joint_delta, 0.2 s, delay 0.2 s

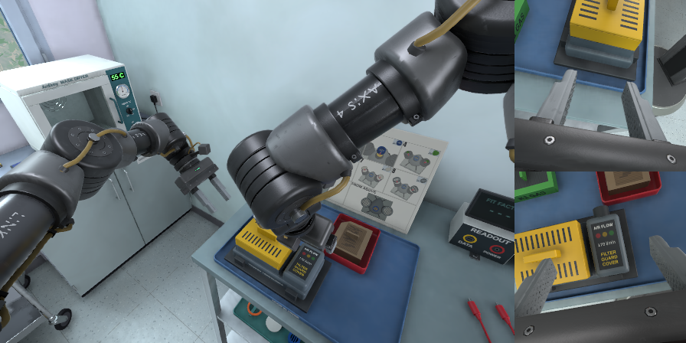R joints 126 -10 -120 118 -70 3 61, 477 -66 1059, 43 -26 -86, -51 -86 0, 99. L joints 92 12 -134 37 -36 84 -152, 635 149 981, -39 -66 -64, -86 51 0, 49. Torso joints 768. Base. Camera 137 7 1478, 79 6 -61, 7 -100 0

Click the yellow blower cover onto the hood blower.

done
